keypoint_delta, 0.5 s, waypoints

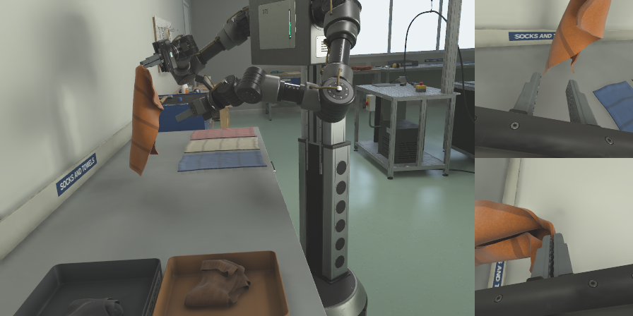R -331 43 1438, -66 26 -70, -18 -97 -19, 3. L -187 211 1286, -81 40 43, 46 -3 89, 36. Base. Camera 1321, -1 27 96, 100 5 0

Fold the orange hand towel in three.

R500500500499495500501504501 L455480465558483555521482572 B500500500
